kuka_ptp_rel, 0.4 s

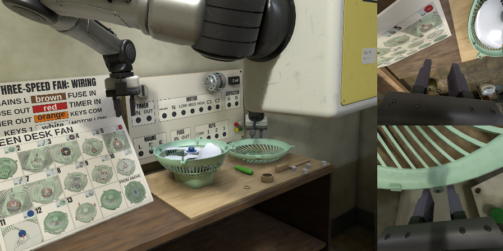R joints 63 49 -88 58 57 -54 73, 625 -534 72, 29 -33 -90, 76 65 0, 28. L joints 109 32 -120 98 104 -68 26, 541 163 293, 0 -1 -100, -56 -83 0, 32. Torso joints 429. Base. Camera -314 591 431, 77 -60 -20, -62 -78 -6

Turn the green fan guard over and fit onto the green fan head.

R: GRIP(19.6)
